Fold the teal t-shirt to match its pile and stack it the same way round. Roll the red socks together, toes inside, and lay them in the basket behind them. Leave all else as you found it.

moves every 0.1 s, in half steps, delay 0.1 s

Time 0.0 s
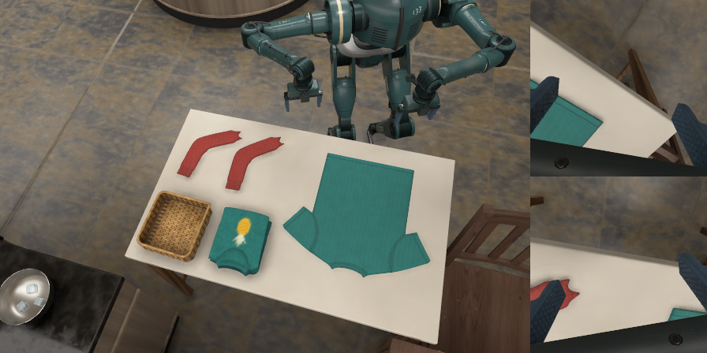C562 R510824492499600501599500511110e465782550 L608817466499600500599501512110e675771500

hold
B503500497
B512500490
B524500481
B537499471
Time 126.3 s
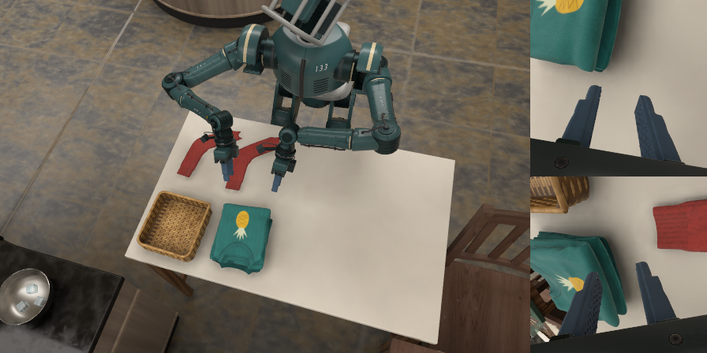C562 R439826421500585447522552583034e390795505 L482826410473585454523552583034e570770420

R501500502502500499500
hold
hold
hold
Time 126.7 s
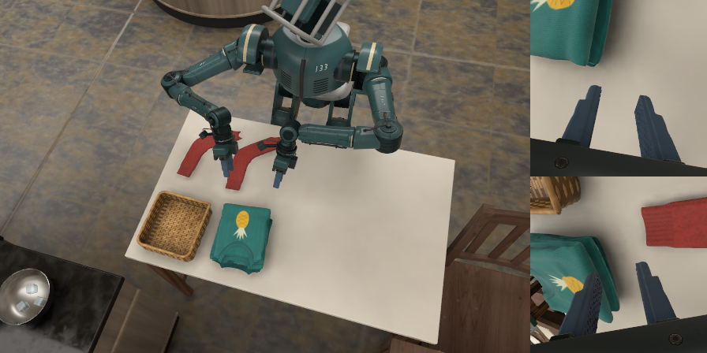C562 R439825423501587450522549584034e390795505 L483824411474587457523549584034e571770420

R488500503506510498500 L492520494507500496500
R478502509511520495500 L484540488516498489500
R474504510513522494500 L479550485519498486500
R474504510513522494500 L480548487517500487500
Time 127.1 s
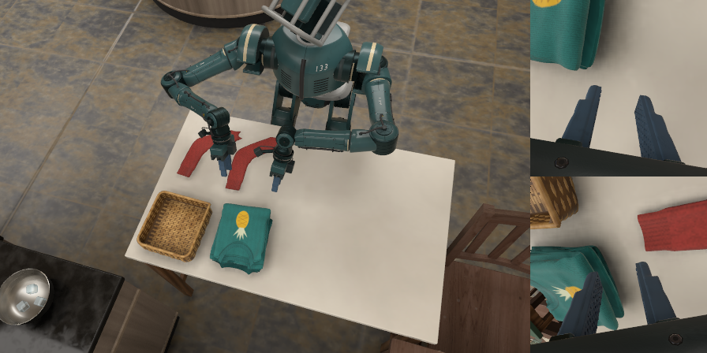C562 R436825424499589454531544584034e390794505 L481830409479591463525541588034e568772420

R476502511513522494500 L481546487517500487500
R476504511513522494500 L483546486517498487500
R474504512513522496500 L485544486513498488500
R476504511515522495500 L489542483510500491500
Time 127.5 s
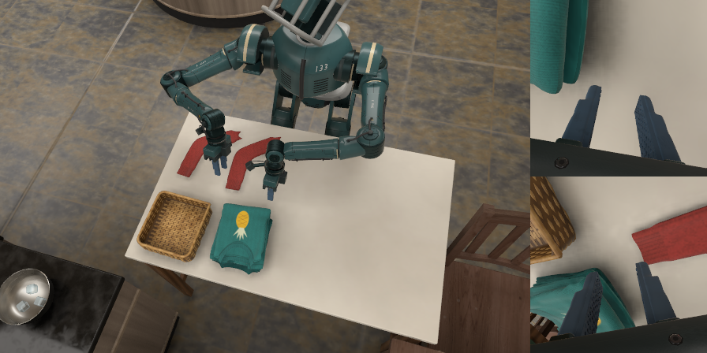C562 R431826427496593463546534582034e390794505 L477840407489596475527527592034e559777420

R478502511513522494500 L490540482507500494500
R476504511513522494500 L490540482507498494500
R474504512513522494500 L489526478
R476502511513522494500 L490514474
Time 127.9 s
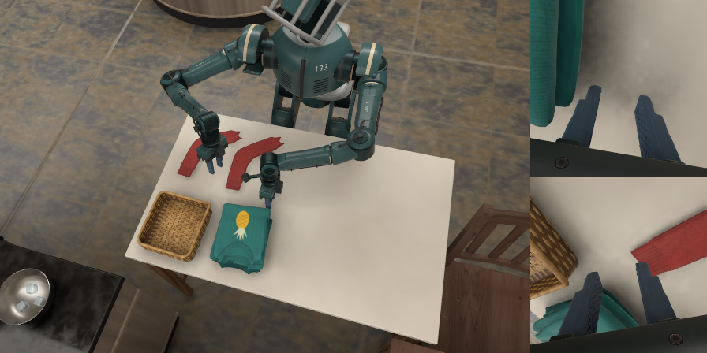C562 R426826429495596474560524576034e390793505 L475848403494598480528521594034e553782422

R478502511513522496500 L495504476
R478502511513524496500 L495500483
R483502507511526495500 L496500487
R488500503507528494500 L496500487
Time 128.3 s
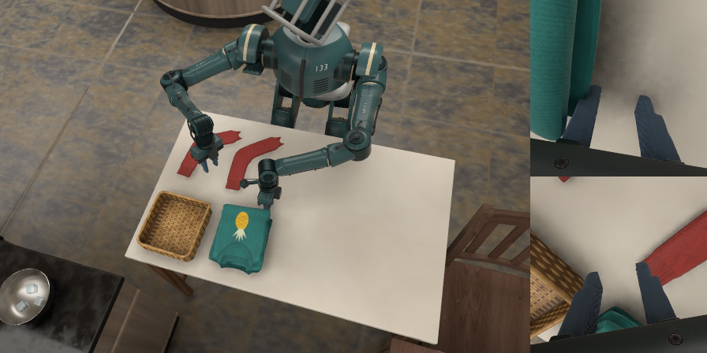C562 R421827432495599485575514564034e390793504 L473849398494598480528521594034e550784422

R492500502505530496500 L496500487
R494502502505530496500 L495500485
R494502502505530496500 L496500487
R494500502505530494500 L497498490
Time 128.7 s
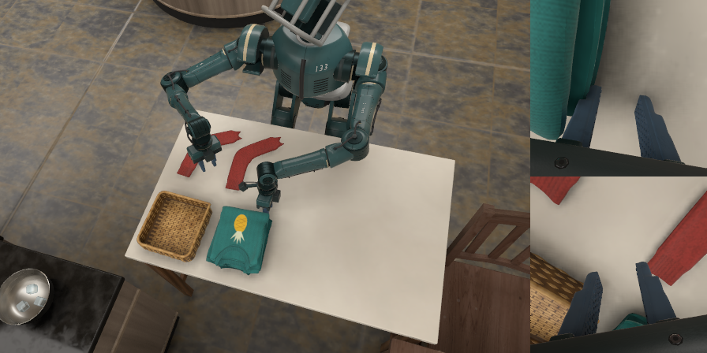C562 R420827432495599489587510549034e391793503 L473849395494598480528521594034e549784423

R494500502505530494500 L504490513
R492500502507530496500 L513480538502502499500
R493500504507530496500e501494496 L522466552504508499500
R494500502505530496500 L525456555507514496500
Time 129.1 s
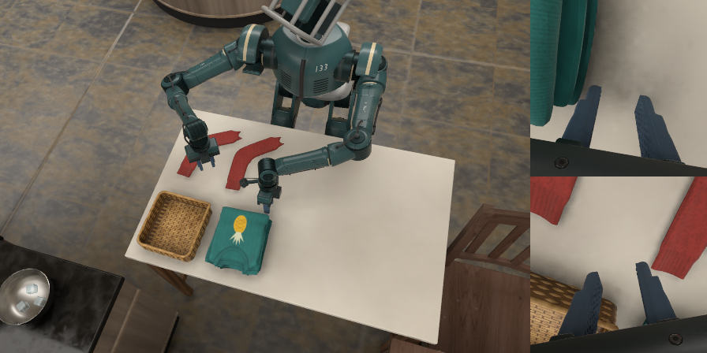C562 R418827432496600494596505529034e391793502 L474846400494598481529520593034e550783422

R494500502505530496500 L525450555508518493500
R494498502505530494500e499490498 L525450555508520493500
R494498502505530494500e498484501 L524450553509520495500
R494500502505528496500 L523454550509516495500
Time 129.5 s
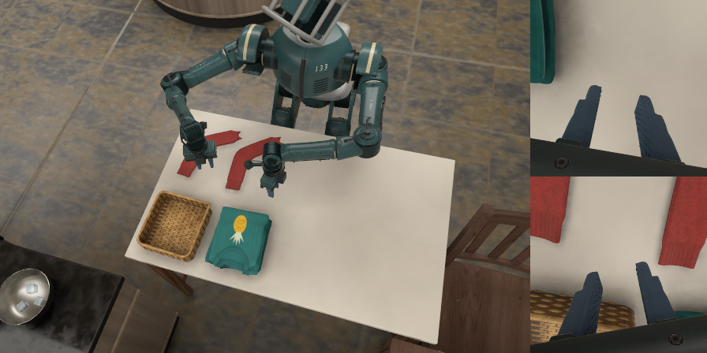C562 R417827433499600498600501507034e391792501 L479836411495599487542514590034e557777421

R496500499503518497500 L516470533507510496500
L506490513503504497500
R500500500
hold
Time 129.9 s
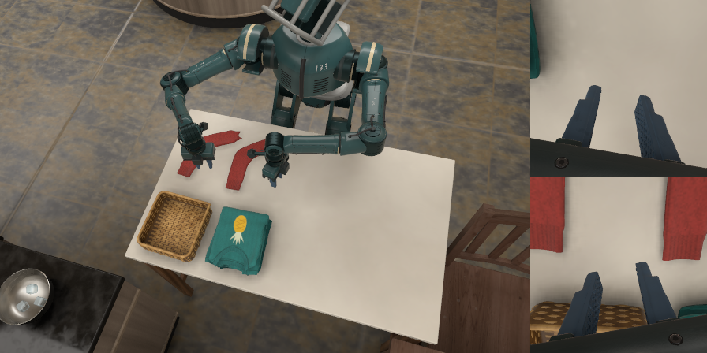C562 R416827433500600500600500496034e391791501 L482831417497599490548510587034e559773421

hold
B499497500
B499492500
B498486501
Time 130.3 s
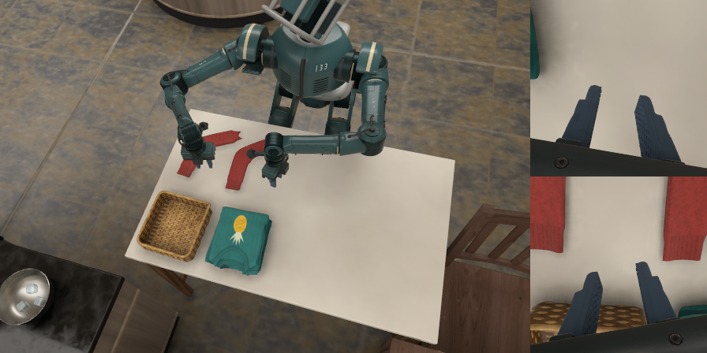C562 R416827433500600500600500496034e391791501 L482831417497599490548510587034e559773421

B497480501
B495474501
B494470501
B494467502
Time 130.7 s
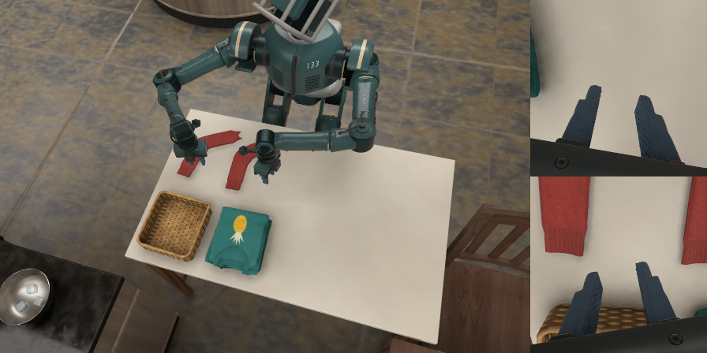C562 R408827437500600500600500497034e384791504 L474831421497599490548510587034e552773424

B494466502
B494464502
B494464502
B494464502
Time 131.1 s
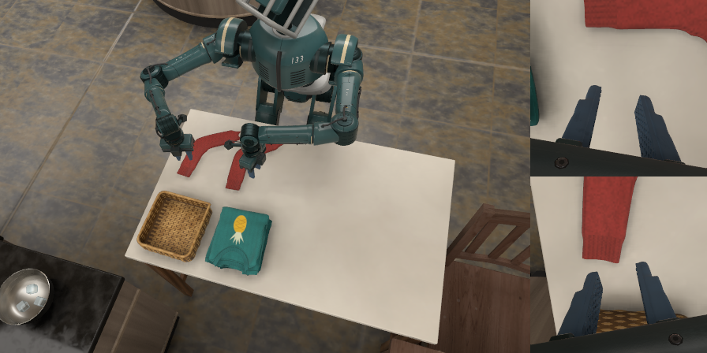C562 R393827444500600500600500497034e367791512 L459831429497599490547510588034e536773433

B494466502
B495469501
B495473501
B496477501
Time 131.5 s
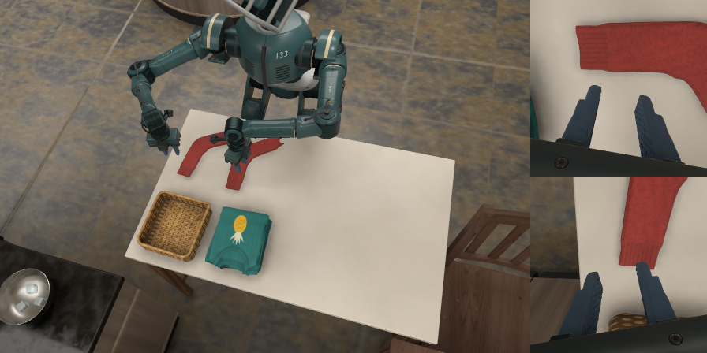C562 R381827450500600500600500498034e355791518 L447831435497599490547510588034e524773440

B497482501
B498488501
B499494500
hold
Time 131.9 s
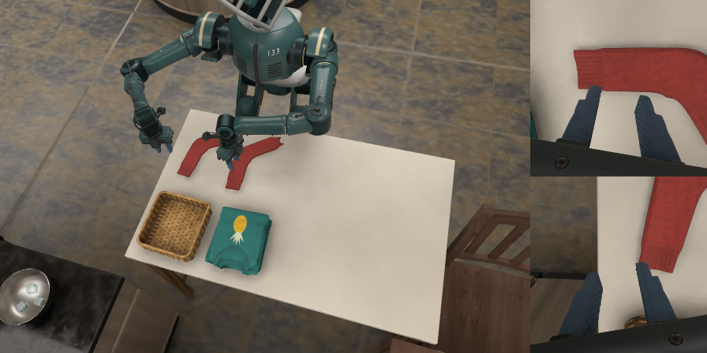C562 R376827452500600500600500498034e350791520 L442831437497599490546510588034e519773442

hold
hold
hold
R500500500500498500503 L499500504500502500504
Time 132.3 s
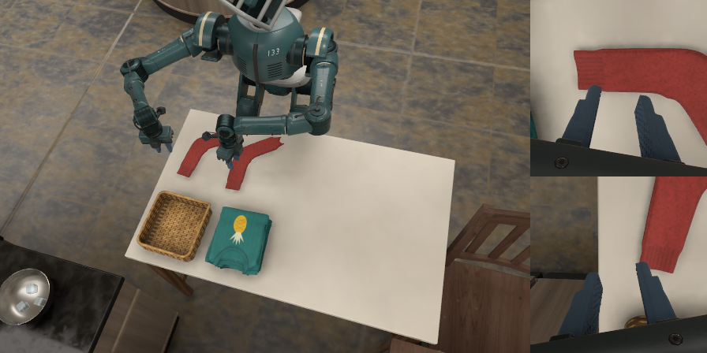C562 R377827452500600500600500498034e350791520 L442831437497599490547510588034e519773442

R505504496500486500500 L501502518502512499500
R508508493500472500500 L502502535503524497500
R512510490500466500500 L500504544503530497500
R512508490500464500500 L499504546503530497500
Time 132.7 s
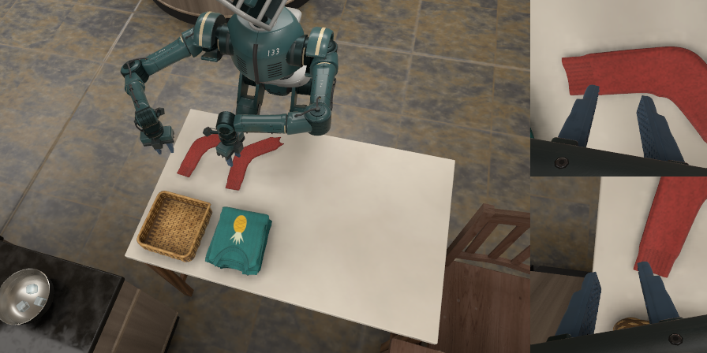C562 R378828451500600500599500514037e351791518 L443831443497600492559508580038e519774442

R510508493500464500500 L501504546503528497500
R512510492500466500500 L501502546503530497500
R512510492498466501500 L500502544504530499500
R512510490498464501500 L500504544504530499500
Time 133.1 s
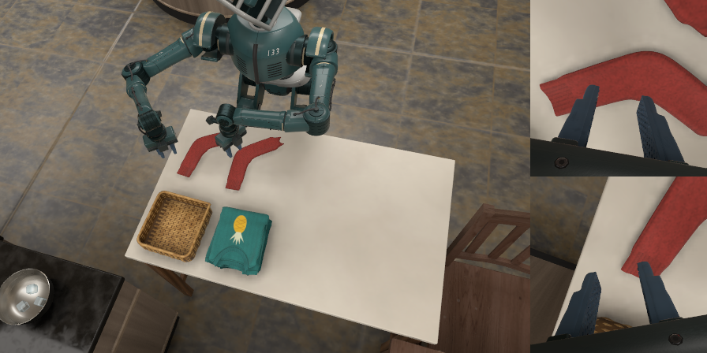C562 R380830450500600500593499536037e352792517 L443832452498600495573505568038e518774442

R510508491500464500500 L501504546503530497500
R510508491500466500500 L501504546503530497500
R512508492500466500500 L503504545503530497500
R512510492500466500500 L502502543503528497500
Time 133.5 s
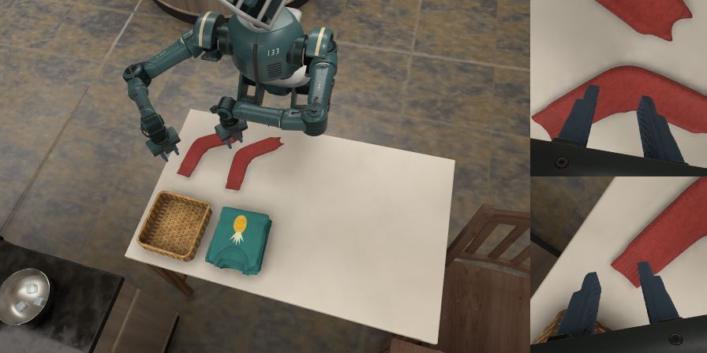C562 R382831448500600500581500559037e353792515 L443833461498600497586503550038e517775442

R510510491500466500500 L500502544503528497500
R510510491498466501500 L500506544503528497500
R512508492498466501500 L495514539504522499500
R512510492501466502500 L489522534502514499500
